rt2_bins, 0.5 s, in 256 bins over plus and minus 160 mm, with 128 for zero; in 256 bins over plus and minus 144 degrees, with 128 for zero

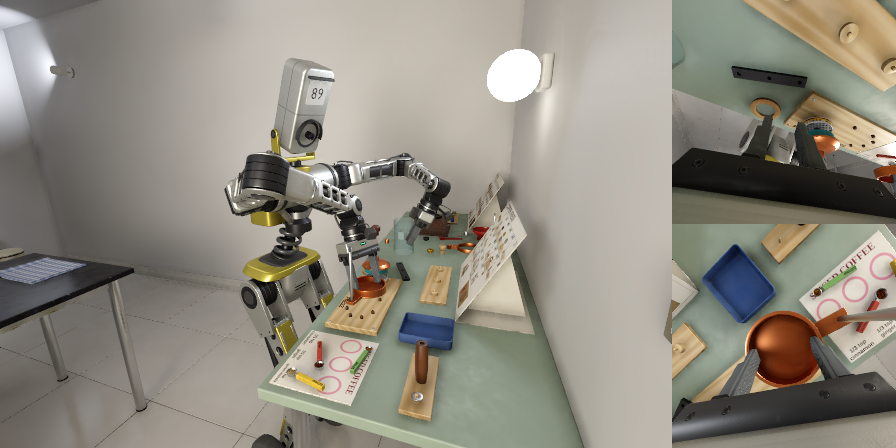R 373 -102 928, 29 -6 -96, -22 -97 -1, 71. L 333 254 942, -39 -23 -89, 50 -87 0, 32. Base. Camera 818 -798 1314, -59 76 -26, 80 60 -5

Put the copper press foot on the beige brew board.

0 83 164 91 128 128 138 47 128 128 128 128 128 128 180 128 128 128
